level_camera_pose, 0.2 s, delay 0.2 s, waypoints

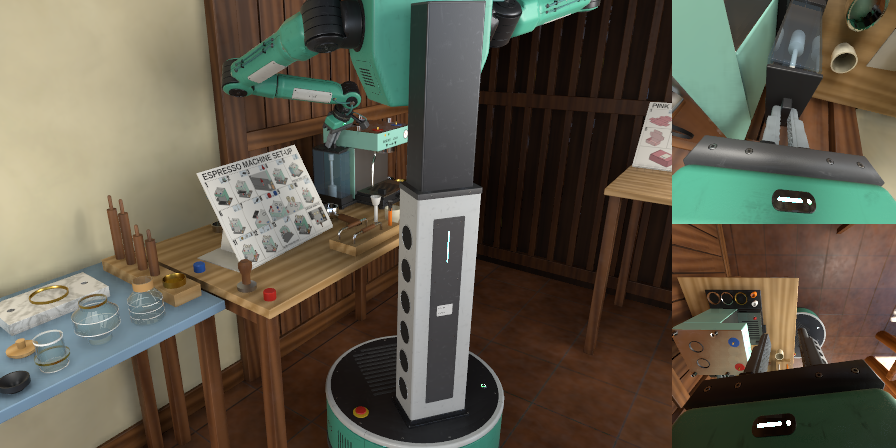R 450 121 1958, 0 100 0, 88 0 -48, 40. L -29 391 1869, -33 86 39, -64 10 -76, 11. Base. Camera 628, -1 35 94, 100 2 0
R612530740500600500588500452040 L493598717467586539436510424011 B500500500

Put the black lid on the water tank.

R613530740500600500587501452040 L494598718462586534435501424000
